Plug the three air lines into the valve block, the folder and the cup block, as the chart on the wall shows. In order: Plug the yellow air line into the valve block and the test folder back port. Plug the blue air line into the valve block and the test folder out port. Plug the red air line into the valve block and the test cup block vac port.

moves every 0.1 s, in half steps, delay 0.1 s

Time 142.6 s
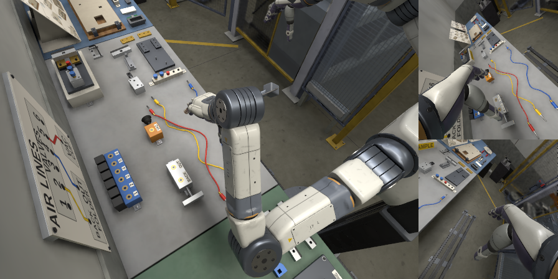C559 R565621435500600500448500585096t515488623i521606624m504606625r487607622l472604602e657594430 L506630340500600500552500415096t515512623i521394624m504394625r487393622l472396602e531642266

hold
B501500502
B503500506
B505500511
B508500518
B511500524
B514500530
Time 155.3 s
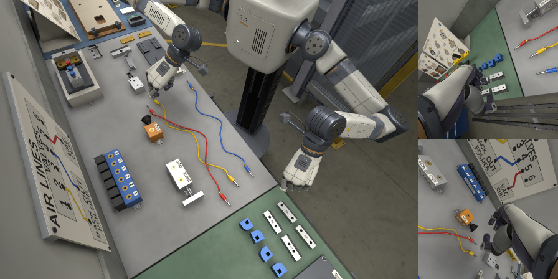C559 R463660394481596520430501429013t517527606i518566607m506543573r490540565l479539559e437608468 L571669315525597498562485577015t517474606i517432607m506457574r490460566l479461560e645651355

R466572565509502509500 L417558530478516482500
R468572561509504509500 L417560530476516480500
R471570554509504509500 L419560531472516479500
R474566546509502509500 L423556529470516481500
R478560538507502509500 L431550528469514483500
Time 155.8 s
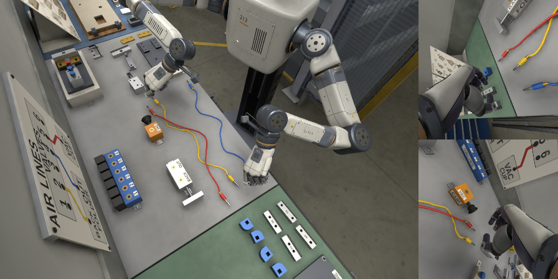C559 R453680412474592529427501431014t517527607i517567608m506543574r490540566l479539560e432616478 L548685323541587473570489570015t517474606i517432607m506457574r490460566l479461560e623665350

R485556531507502509500 L437544528469514485500
R488550523507504507500 L443540527469512487500
R493542513507504507500 L454530522471510487500
R495532508505502507500 L464522519475508490500
R500522504504500504500 L477514514482506494500
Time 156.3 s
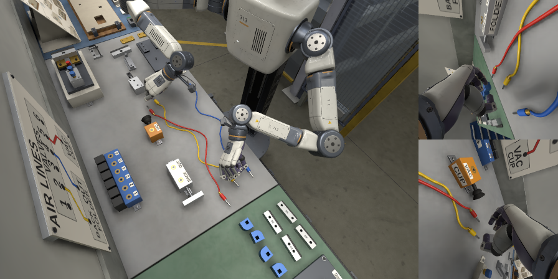C559 R449694420469588536425500433014t517527607i517567608m506543574r490540566l479539560e431623479 L532695329548569446577497564015t517474606i517432607m506457574r490460566l479461560e607674352

R500514502 L487508511488504497500
R500506500
L498502502
hold
hold
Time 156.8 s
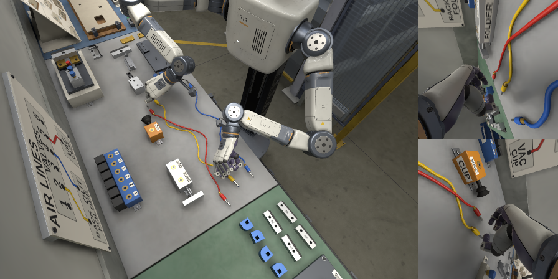C559 R449697420467587537425500433014t517527607i517567608m506543574r490540566l479539560e431625477 L529696331548562438579500562015t517474606i517432607m506457574r490460566l479461560e603676353

hold
R502510502506498505500 L502510498500498500500
R502522502511494511500 L500522498
R502526502514490517500 L500528500500496498500
R504524500518488520500 L498526500
R504524502520486522500 L498522500498496498500
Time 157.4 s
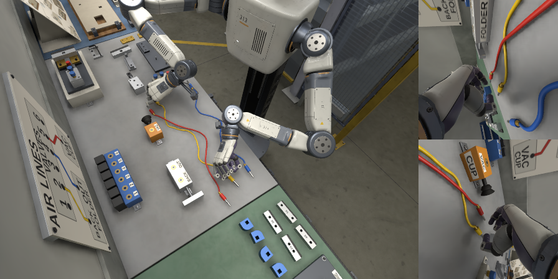C559 R449700421462583540427500431014t517527607i517567608m506543574r490540566l479539560e433626473 L529699330549562439578500563015t517474606i517432607m506457574r490460566l479461560e603677353

R504522502520486522500 L500520500
R504518502520486522500 L500518500500496500500
R502518500520488520500e523502450 L500518500500496500500
R502520500513492513500e522496456 L500520500
R500520500e515496473 L500522500
